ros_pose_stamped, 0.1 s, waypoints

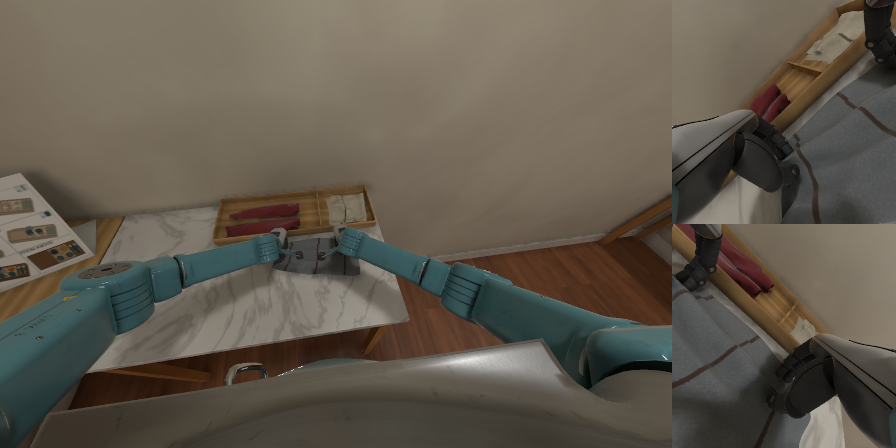R 512 -77 855, 3 0 -100, 100 1 3, 26, tips 16 26 123, 21 66 125, 4 68 125. L 523 120 854, 3 0 -100, -100 0 -3, 17, tips 16 -31 122, 21 -62 124, 4 -65 124. Base. Camera 97 -9 1534, 60 -8 -79, -13 -99 0
right_pose: {position: {x: 0.5115, y: -0.0773, z: 0.8548}, orientation: {x: 0.705, y: 0.709, z: 0.008, w: 0.009}}
right_gripper: {position: 0.0255}
right_thumb: {thumb_x: 0.0157, thumb_y: 0.0265, thumb_z: 0.1232}
right_index: {index_x: 0.0213, index_y: 0.0662, index_z: 0.1249}
right_middle: {middle_x: 0.0039, middle_y: 0.0678, middle_z: 0.1246}
left_pose: {position: {x: 0.5231, y: 0.1198, z: 0.8542}, orientation: {x: -0.707, y: 0.707, z: -0.010, w: 0.010}}
left_gripper: {position: 0.0172}
left_thumb: {thumb_x: 0.0159, thumb_y: -0.0314, thumb_z: 0.1225}
left_index: {index_x: 0.0209, index_y: -0.0617, index_z: 0.1243}
left_middle: {middle_x: 0.0042, middle_y: -0.0655, middle_z: 0.1244}
base: {forward: 0.0000, left: 0.0000, turn_left: 0.000}

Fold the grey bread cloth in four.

right_pose: {position: {x: 0.5110, y: -0.0774, z: 0.8534}, orientation: {x: 0.705, y: 0.709, z: 0.008, w: 0.010}}
right_gripper: {position: 0.0273}
right_thumb: {thumb_x: 0.0149, thumb_y: 0.0246, thumb_z: 0.1240}
right_index: {index_x: 0.0213, index_y: 0.0658, index_z: 0.1244}
right_middle: {middle_x: 0.0039, middle_y: 0.0672, middle_z: 0.1246}
left_pose: {position: {x: 0.5218, y: 0.1204, z: 0.8516}, orientation: {x: -0.707, y: 0.707, z: -0.009, w: 0.009}}
left_gripper: {position: 0.0202}
left_thumb: {thumb_x: 0.0161, thumb_y: -0.0297, thumb_z: 0.1227}
left_index: {index_x: 0.0209, index_y: -0.0626, index_z: 0.1243}
left_middle: {middle_x: 0.0042, middle_y: -0.0650, middle_z: 0.1248}
base: {forward: -0.0003, left: 0.0000, turn_left: 0.000}
